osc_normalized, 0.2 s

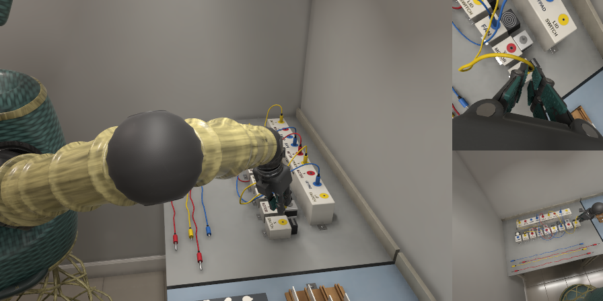R 685 -294 120, 35 16 -92, 41 -91 0, 12. Base. Camera 175 -1055 810, 36 78 -51, 91 -42 1

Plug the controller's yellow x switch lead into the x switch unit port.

[0.002, -0.001, -0.076, 0.030, 0.002, -0.001, 1.00, 0.000, 0.000, 0.000]
